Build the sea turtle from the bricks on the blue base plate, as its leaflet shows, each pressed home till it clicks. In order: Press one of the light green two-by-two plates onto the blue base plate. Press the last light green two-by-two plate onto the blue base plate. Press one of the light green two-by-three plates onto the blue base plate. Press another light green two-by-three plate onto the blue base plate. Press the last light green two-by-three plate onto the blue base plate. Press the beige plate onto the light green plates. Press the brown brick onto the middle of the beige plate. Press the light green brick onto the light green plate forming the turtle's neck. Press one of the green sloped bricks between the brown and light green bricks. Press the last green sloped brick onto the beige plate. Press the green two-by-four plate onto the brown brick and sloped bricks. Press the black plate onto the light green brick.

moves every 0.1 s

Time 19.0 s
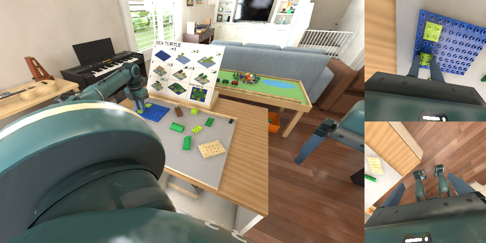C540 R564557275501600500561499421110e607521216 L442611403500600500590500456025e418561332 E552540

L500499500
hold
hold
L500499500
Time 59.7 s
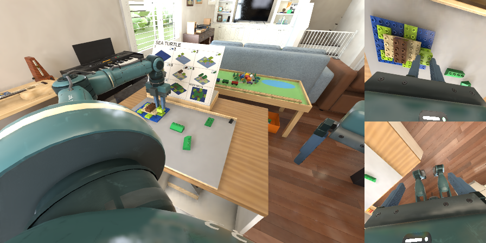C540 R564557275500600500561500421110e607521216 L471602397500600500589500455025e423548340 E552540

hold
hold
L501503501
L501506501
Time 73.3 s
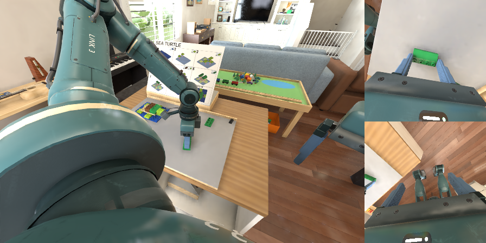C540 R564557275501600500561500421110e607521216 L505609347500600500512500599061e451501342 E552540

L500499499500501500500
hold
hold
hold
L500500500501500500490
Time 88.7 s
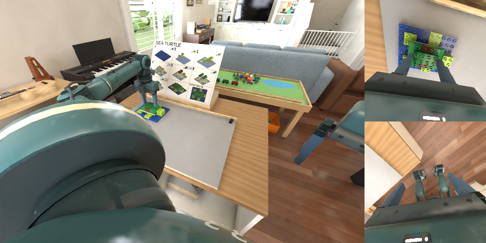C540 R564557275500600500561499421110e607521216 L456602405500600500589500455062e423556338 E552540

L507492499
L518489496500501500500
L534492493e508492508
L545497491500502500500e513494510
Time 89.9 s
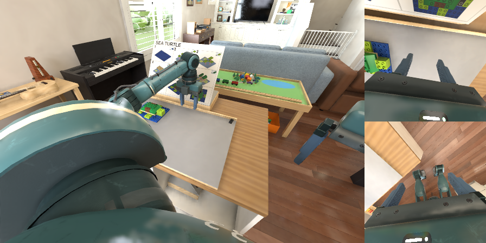C540 R564557275501600500561499421110e607521216 L511599394500600500585500448062e454564349 E552540

L562500488500503500500e549499506
L562500488500503500500
L562499489500503499500
L562500489500503499500
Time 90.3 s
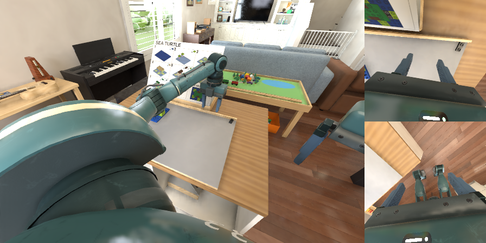C540 R564557275501600500561499421110e607521216 L537599389499600500583500444062e476564350 E552540

L559503489
L554508489501502500500
L541514492501502499500
L524519496500502499500
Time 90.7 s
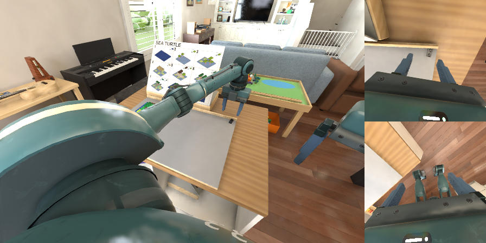C540 R564557275501600500561499421110e607521216 L560602385500600500581500441062e497561346 E552540

L508518499
L502510500
hold
hold
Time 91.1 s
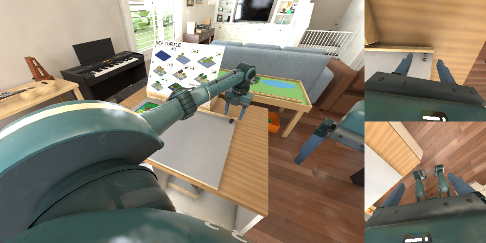C540 R564557275501600500561500421110e607521216 L562607384500600500580500440062e499562344 E552540

L500503500500500500460
L499506499500500500460
L499507498500499500460
L499506499500499500461
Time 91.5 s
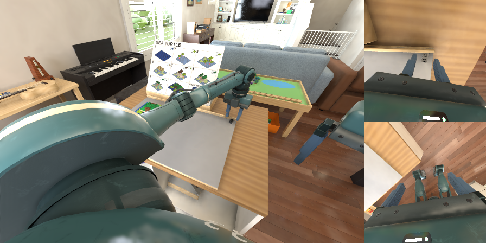C540 R564557275501600500561499421110e607521216 L562609384500600500581500441038e499564344 E552540

L499505499
L499505499500499500500
L499503499
L500502499
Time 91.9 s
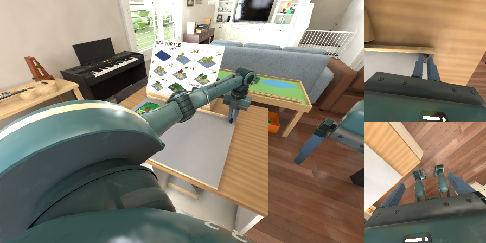C540 R564557275500600500561500421110e607521216 L561611383500600500581500442012e498565344 E552540

L500502500
L500502500
L500505500
L500507500
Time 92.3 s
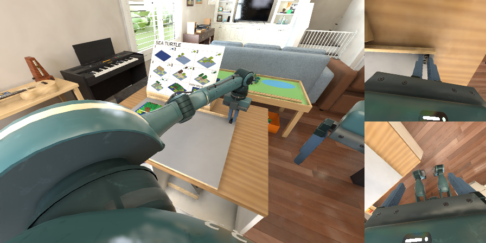C540 R564557275501600500561500421110e607521216 L561612383500600500581500442012e498565344 E552540

L500506500
hold
hold
L500501500500500500488
hold
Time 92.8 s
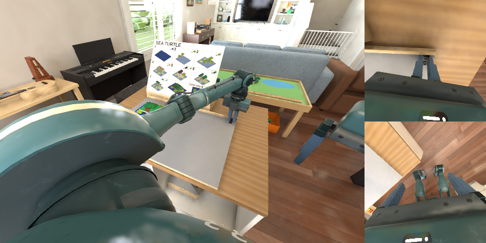C540 R564557275501600500561500421110e607521216 L561613383500600500581500442009e498566344 E552540

hold
hold
L500496500
L500485500
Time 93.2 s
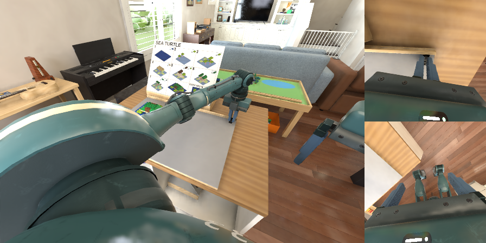C540 R564557275500600500561499421110e607521216 L561612383500600500581500442009e498566344 E552540

L493472501500499500500
L479465503500498500500
L462472506500498500500
L447486508500498500500e450503513
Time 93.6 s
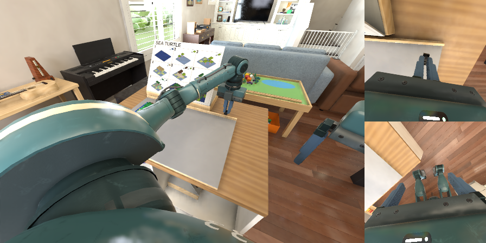C540 R564557275500600500561500421110e607521216 L550600385501600501583500444009e490564347 E552540

L438497510499498501500e441503510
L434501510499497501500e440502506
L435501510499497500500
L436501510500497500500
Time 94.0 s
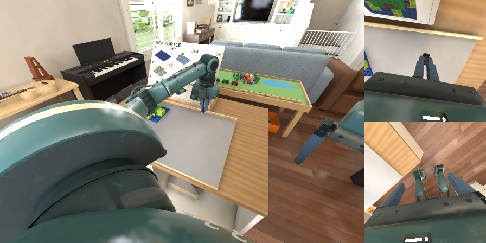C540 R564557275500600500561500421110e607521216 L523600390501600500585500447009e465565350 E552540

L436500510500497500500
L435500510500497501500
L436500510499497501500
L437501510499497500500
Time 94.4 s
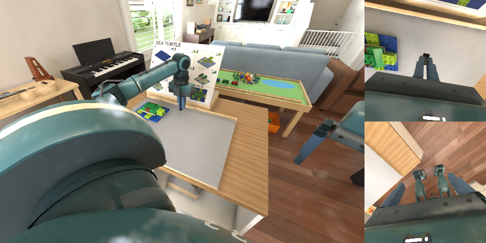C540 R564557275500600500561500421110e607521216 L495600394500600500587500451009e441559347 E552540

L439501510500498500500
L442501509500498500500
L451501508500498500500
L464503507500498500500
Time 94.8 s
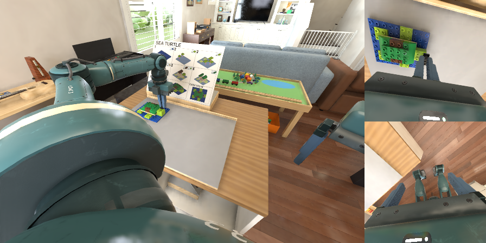C540 R564557275500600500561500421110e607521216 L472600398500600500588500453009e425540341 E552540

L479504504500498500500
L490502502
hold
hold
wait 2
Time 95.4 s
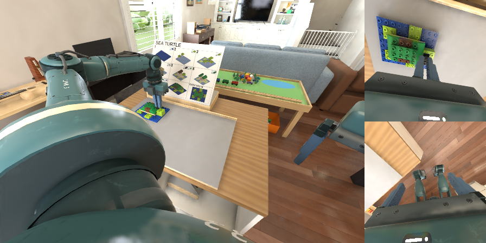C540 R564557275501600500561499421110e607521216 L468601399500600500589500455009e423535339 E552540

L501501499
hold
L501501499
hold
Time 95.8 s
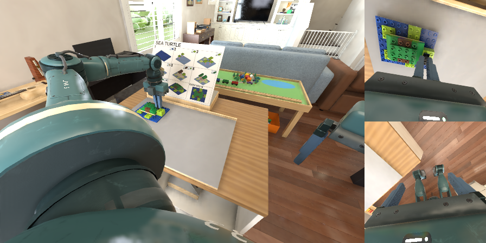C540 R564557275501600500561499421110e607521216 L469601398500600500589500455009e423535339 E552540

hold
hold
L500503501500501500500
L500506502
L500507502500501500500
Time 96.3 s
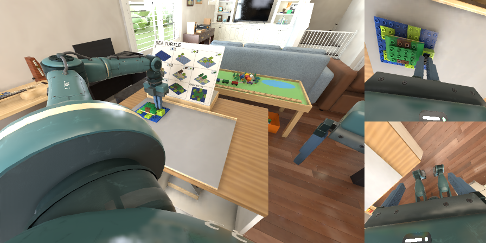C540 R564557275501600500561500421110e607521216 L469602399500600500589500454009e423536340 E552540

L500506501
hold
hold
hold
L500506500
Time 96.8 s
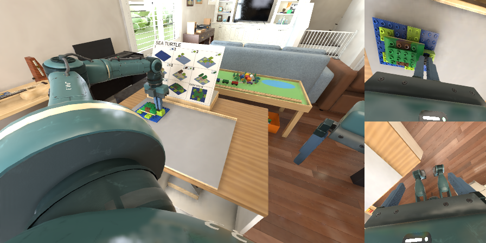C540 R564557275501600500561500421110e607521216 L469604399500600500588500453009e424536340 E552540

L500511500
L500515500
L500518500
L500519500
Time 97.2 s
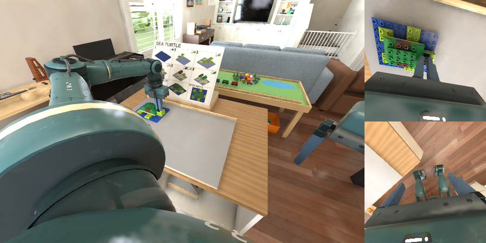C540 R564557275500600500561500421110e607521217 L469605400500600501589500453009e424537341 E552540

L500517500
L500509500
L500501500
L500499500
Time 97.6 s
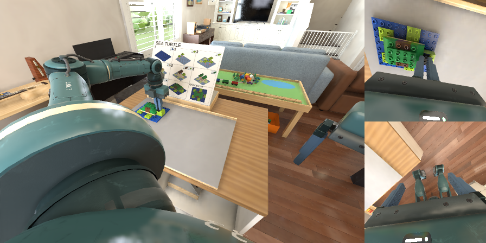C540 R564557275500600500561500421110e607521216 L469604399500600500588500453009e424537340 E552540

hold
hold
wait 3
L500499500
hold
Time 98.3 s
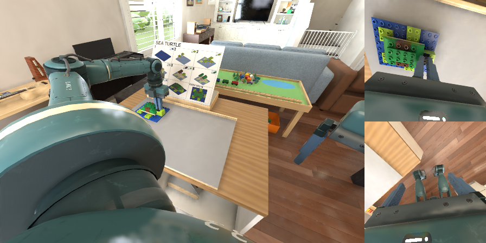C540 R564557275501600500561499421110e607521216 L469604399500600500588500453009e424537340 E552540

hold
L500499500500500500515
hold
hold
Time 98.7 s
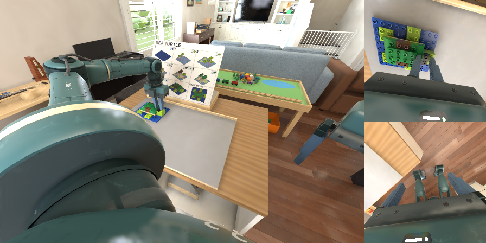C540 R564557275501600500561500421110e607521216 L469604399500600500588500453024e424537340 E552540

hold
L499494500
L499484500
L499481500
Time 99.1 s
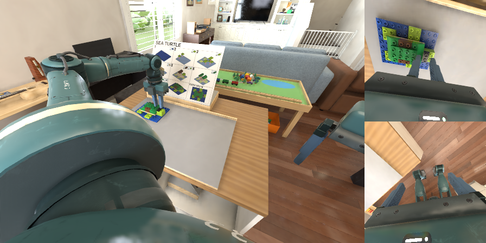C540 R564557275501600500561499421110e607521216 L469600399500600500588500453024e423535340 E552540

hold
L500498500
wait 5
L500501500
hold
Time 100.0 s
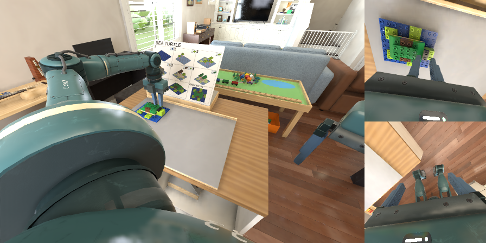C540 R564557275501600500561500421110e607521216 L468598399500600500588500453024e423535339 E552540

hold
hold
L493479500500500500536
L484459501
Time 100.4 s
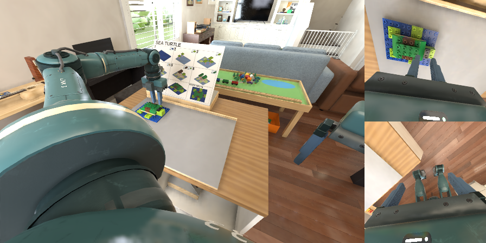C540 R564557275500600500561499421110e607521216 L466593399500600500588500453032e423533339 E552540

L475451501e491476489
L470457501
L472467501500500500500
L479476500
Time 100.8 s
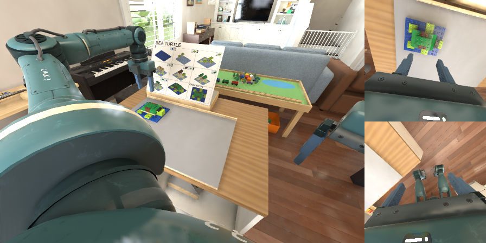C540 R564557275500600500561500421110e607521216 L455576400500600500588500453060e419523334 E552540

L489488500
hold
hold
L500500500
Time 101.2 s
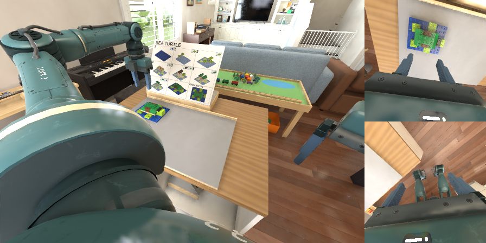C540 R564557275500600500561499421110e607521216 L454574400500600500588500453060e418522333 E552540

hold
hold
hold
hold
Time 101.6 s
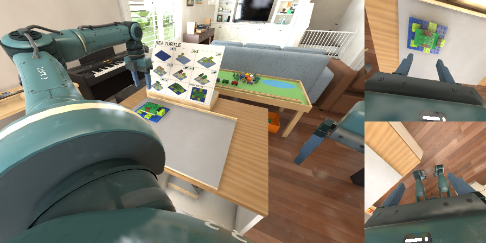C540 R564557275501600500561500421110e607521216 L453574400500600500589500453060e418522333 E552540

done
